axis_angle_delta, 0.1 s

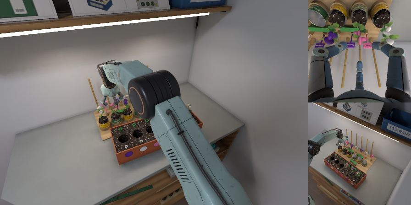R 752 66 1055, 44 0 -90, 46 86 22, 67, tips 0 -42 146, 36 21 147, -36 20 147. Base. Camera 44 169 1574, 68 -37 -63, -48 -88 0

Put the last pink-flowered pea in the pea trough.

position: 0.0 0.0 -3.8; rotation: 0.03 -0.94 -0.34 0.1; thumb: 0.0 0.0 0.0; index: 0.0 0.0 0.0; middle: 0.0 0.0 0.0
